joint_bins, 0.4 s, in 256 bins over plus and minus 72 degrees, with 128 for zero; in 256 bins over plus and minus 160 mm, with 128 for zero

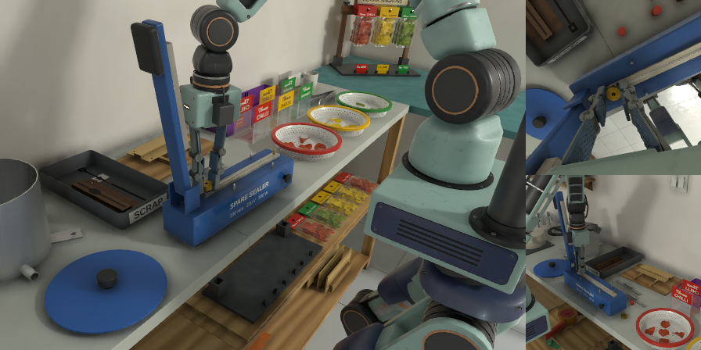R joints 17 36 50 119 -38 41 -108, 413 182 884, 1 5 -100, -27 -96 -5, 22. Torso joints 345. Base. Camera -65 735 1307, 47 -74 -49, -82 -57 7

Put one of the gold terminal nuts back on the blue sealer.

114 121 109 128 146 122 192 36 128 128 128 128
